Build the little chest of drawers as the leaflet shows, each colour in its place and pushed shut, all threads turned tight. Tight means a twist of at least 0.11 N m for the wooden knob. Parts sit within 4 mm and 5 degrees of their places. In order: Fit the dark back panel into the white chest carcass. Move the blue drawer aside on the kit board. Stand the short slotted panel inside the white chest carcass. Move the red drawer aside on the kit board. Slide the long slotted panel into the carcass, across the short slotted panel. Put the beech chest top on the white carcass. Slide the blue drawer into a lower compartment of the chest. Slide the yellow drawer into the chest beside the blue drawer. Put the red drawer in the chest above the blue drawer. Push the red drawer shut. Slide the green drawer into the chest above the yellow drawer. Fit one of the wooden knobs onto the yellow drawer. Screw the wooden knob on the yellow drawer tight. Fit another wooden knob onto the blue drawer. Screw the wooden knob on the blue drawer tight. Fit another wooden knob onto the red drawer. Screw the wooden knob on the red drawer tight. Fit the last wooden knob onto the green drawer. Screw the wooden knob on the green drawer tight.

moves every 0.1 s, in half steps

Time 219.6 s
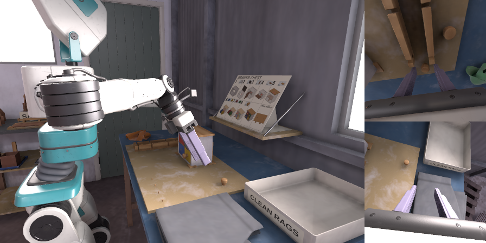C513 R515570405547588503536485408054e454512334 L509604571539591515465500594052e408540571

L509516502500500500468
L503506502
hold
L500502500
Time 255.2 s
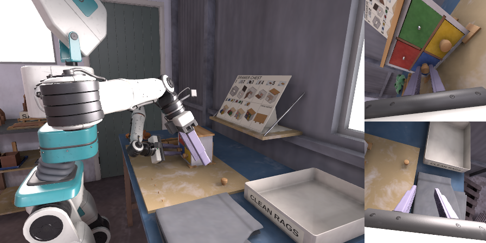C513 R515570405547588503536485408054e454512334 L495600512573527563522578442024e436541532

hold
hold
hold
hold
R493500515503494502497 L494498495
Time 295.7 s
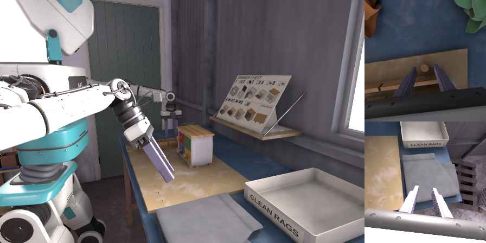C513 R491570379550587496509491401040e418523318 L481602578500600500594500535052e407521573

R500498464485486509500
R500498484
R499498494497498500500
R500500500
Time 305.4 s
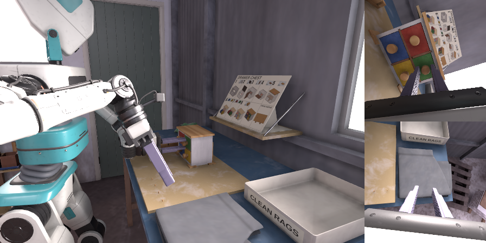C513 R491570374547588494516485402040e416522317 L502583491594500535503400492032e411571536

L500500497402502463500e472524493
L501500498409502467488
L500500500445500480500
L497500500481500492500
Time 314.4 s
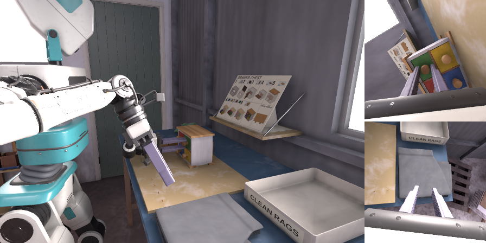C513 R491570374547588494516485402040e416522317 L503583491594500535491597523032e437539528

L500502500405500466500
L500502500403500465500
L500500500403500462500
L500500500403500462500e472538516
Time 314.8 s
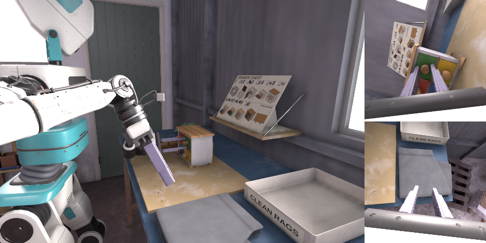C513 R491570374547588494516485402040e416522317 L503583491593500536518586452032e431549534

L500500500402500463500
L501500498402500463500
L501500498402500463500
L500500500402500463500e473534509
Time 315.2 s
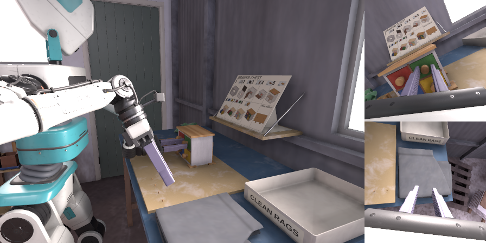C513 R491570374547588494516485402040e416522317 L503583491593501536535522409032e424558536

L498500499403500462500
L498500499403500462500
L500500500402500463500
L500500500402502463500e472528501
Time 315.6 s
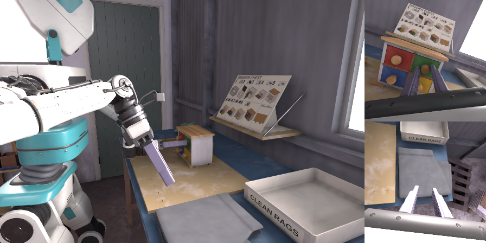C513 R491570374547588494516485402040e416522317 L503583491593500536532454417032e417566537

L500500500402500463500
L500498500402500463500
L500500497402500463500e472526493
L498500499402500463500
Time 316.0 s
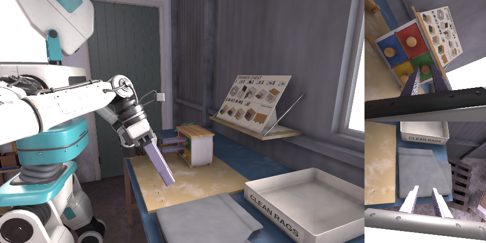C513 R491570374547588494516485402040e416522317 L503583491594500535507402483032e411572536

L500498500402500463500
L500500500409500467488e475522493
L500500500443500478500
hold
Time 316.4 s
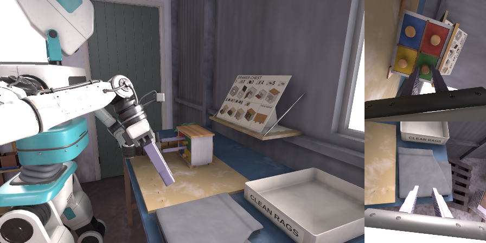C513 R491570374547588494516485402040e416522317 L503583491594500535484411543032e406576534

hold
hold
L500500500500500500500
L500500500500500500495
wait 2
L500500500542500515500
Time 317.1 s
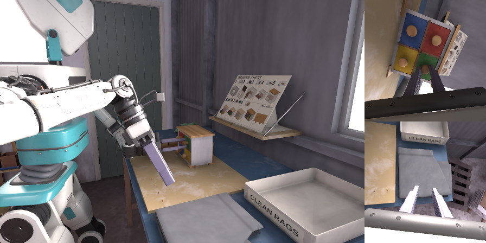C513 R491570374547588494516485402040e416522317 L503583491594500535483412544024e406576534

L500500500585500531500e525478510
L502500501598500537500
L502500501598500537500
L502500501598500537500e531470506
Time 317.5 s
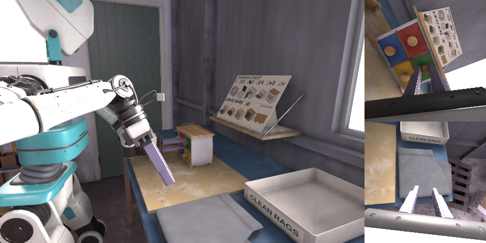C513 R491570374547588494516485402040e416522317 L503583491594500535512406468024e411572536

L502500501598500537500
L502500501598500537500
L502500501600500535500e532468502
L502500501598500537500
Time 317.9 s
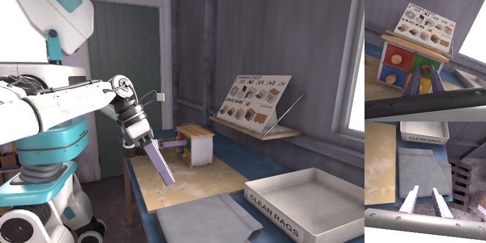C513 R491570374547588494516485403040e416522317 L503583491594500535532460414024e418565537

L501500498598500537500
L500500500598500537500e534464496
L502500501598500537500
L500500500598500537500
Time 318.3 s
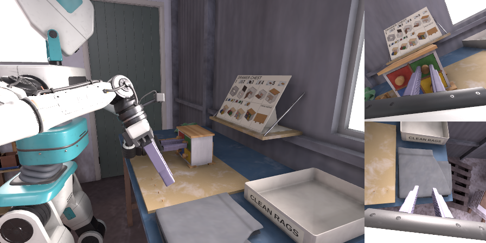C513 R491570374547588494516485402040e416522317 L503583491593500535533539414024e425557536

L500500500598500537500
L503500500598500537500e531456486
L502500501598500537500
L500500500598500537500
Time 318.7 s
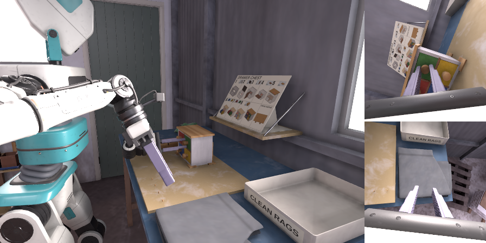C513 R491570374547588494516485402040e416522317 L503583491593500536516589458024e432548533

L500500500598500537500
L501500498598500537500
L503500500591500533500
L502500501558500523500
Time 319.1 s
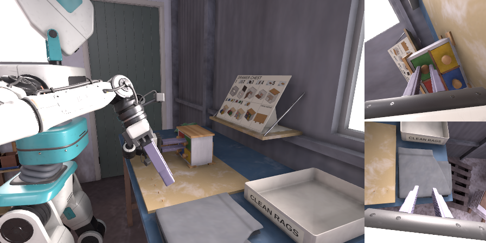C513 R491570374547588494516485403040e416522317 L503583491593500536489595529024e437539528

L502500501524500509510
L500500500504500501508
hold
L500500500496500499500
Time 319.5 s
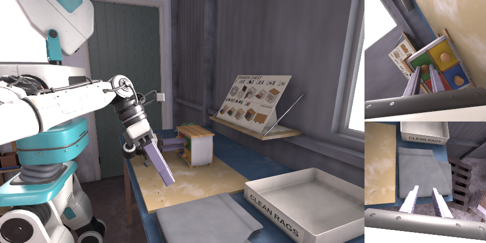C513 R491570374547588494516485403040e416522317 L503583491593500536485591538031e438538527

L500500500488500496500
L500502500455500483500
L500502500419500470500
L500500500405500466500
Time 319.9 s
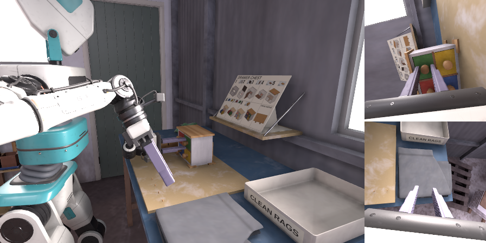C513 R491570374547588494516485402040e416522317 L503583491593500536501600497032e436542530

L500500497402500463500e476538521
L498500499402500463500
L500500500402500463500
L500500500402502463500
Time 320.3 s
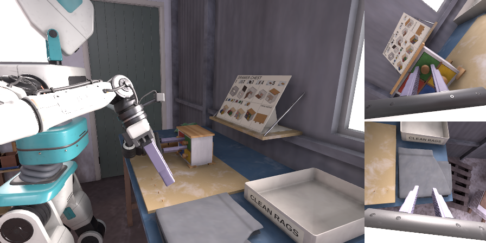C513 R491570374547588494516485402040e416522317 L503583491593501536524574437032e429551535

L500500500403500462500
L500500500403500462500e471536508
L500500500402500463500
L501500498402500463500
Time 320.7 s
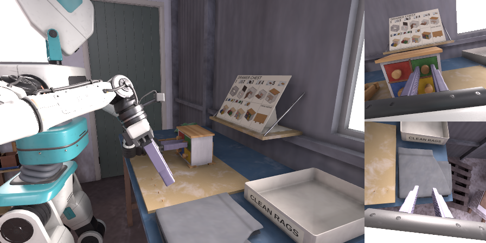C513 R491570374547588494516485402040e416522317 L503583491594501535535502406032e423560537

L500500500402500463500
L500500500402500463500e473530502
L498500499402500463500
L498500499403500462500
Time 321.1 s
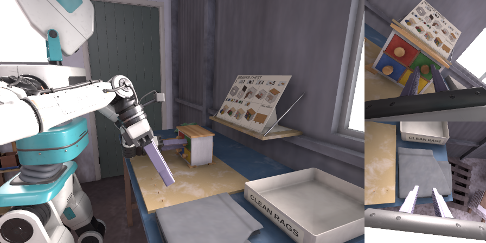C513 R491570374547588494516485402040e416522317 L503583491594501535523423441032e416567537

L500500500402500463500e471526495
L500500500402500463500
L500500500402500463500
L498500499402500463500e473524492
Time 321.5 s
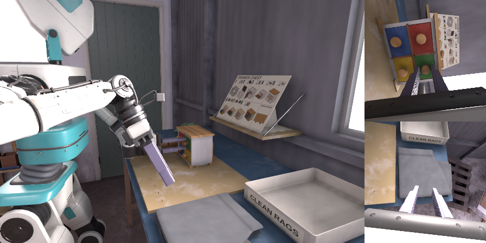C513 R491570374547588494516485402040e416522317 L503583491594500535496401511032e409574535

L498498499409500467483
L500500500445500480500
L500500500481500492500
hold
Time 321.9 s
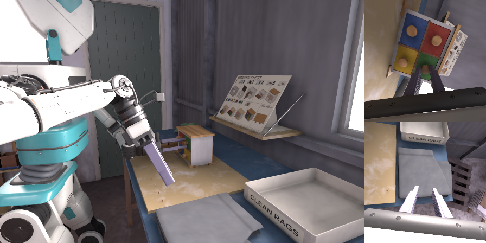C513 R491570374547588494516485402040e416522317 L503583491594500535483412544024e405577534

hold
hold
L500500500508500503500
L500500500542500515500
L502500501579500529500e525478510
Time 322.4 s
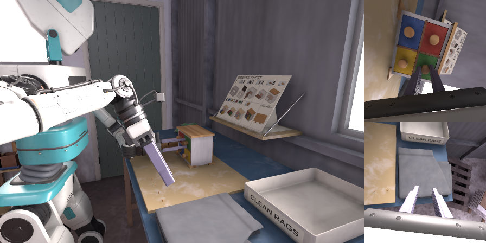C513 R491570374547588494516485402040e416522317 L503583491594500535486409538024e406576534

L502500501597500535500
L502500501600500535500
L502500501598500537500e531472509
L502500501598500537500
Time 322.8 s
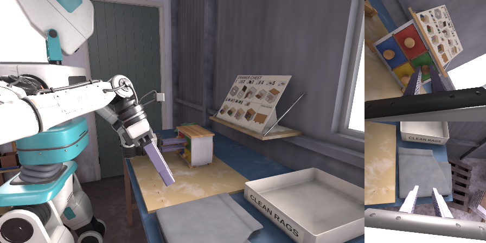C513 R491570374547588494516485402040e416522317 L503583491594500535516410459024e413570536

L503500500600500535500
L503500500598500537500e532466502
L502500501598500537500
L502502501598502537500
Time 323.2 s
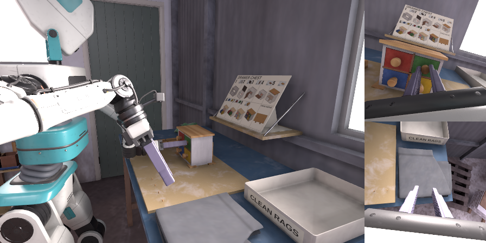C513 R491570374547588494516485403040e416522317 L503583491594500535534469411024e420563537

L502502501598500537500e532464497
L503500500598500537500
L503500500598500537500
L502500501598500537500
